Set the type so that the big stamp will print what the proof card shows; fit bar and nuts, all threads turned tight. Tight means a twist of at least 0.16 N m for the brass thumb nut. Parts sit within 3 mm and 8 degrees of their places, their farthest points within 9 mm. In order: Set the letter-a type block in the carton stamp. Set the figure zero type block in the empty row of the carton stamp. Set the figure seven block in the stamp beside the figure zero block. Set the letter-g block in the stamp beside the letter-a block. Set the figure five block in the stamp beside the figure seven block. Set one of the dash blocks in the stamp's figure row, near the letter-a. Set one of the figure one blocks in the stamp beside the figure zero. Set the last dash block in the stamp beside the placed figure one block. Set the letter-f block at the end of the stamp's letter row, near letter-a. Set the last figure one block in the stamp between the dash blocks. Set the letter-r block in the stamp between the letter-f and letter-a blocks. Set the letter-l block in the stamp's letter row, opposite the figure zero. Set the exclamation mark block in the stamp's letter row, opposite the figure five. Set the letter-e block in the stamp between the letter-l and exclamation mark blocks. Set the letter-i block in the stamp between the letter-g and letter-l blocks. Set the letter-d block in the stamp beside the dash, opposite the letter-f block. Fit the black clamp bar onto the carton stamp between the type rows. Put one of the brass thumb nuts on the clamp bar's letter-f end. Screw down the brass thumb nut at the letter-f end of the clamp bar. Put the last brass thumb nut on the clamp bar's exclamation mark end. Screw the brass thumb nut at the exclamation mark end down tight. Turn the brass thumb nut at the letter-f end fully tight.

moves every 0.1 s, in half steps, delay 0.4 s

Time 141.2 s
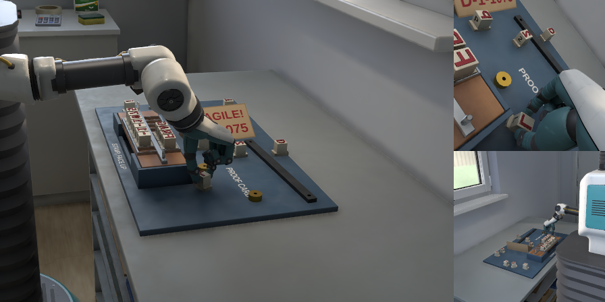C524 R496624506500600500572500569008t515529625i516560626m506543574r490540566l479539560e401571483

Rm500500497r500500497l500500498
R498488501m500500497r500500497l500500498
R498472501
R498446501m500500497r500501497l500501498
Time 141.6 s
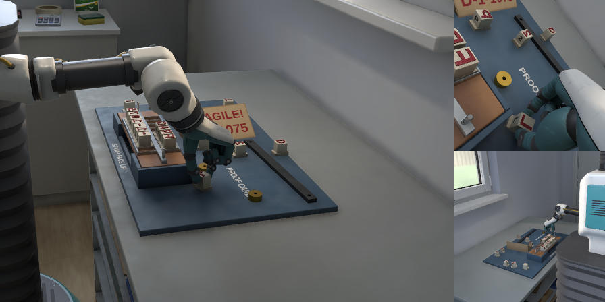C524 R496624506500600500572500569007t515530624i516559626m506544571r490540563l479539557e401571483

R497422502
R493410511500494500500m500500497l500501498
R485416522500486500500
R473434544500472500500m500501498r499501499l500501499
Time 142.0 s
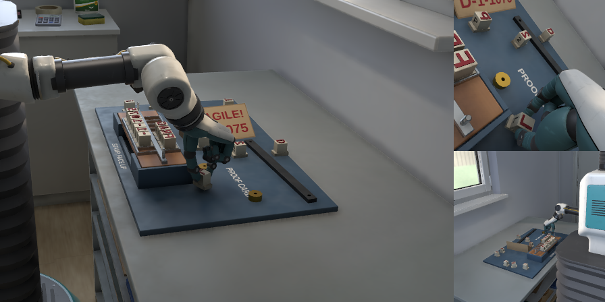C524 R496622506500600500572500569007t515530624i516559625m506544567r490540559l479539554e400570482

R459454568500456500500
R450472585500442500500
R443486596500436500500r500502499l500501500
R441494600500434500500
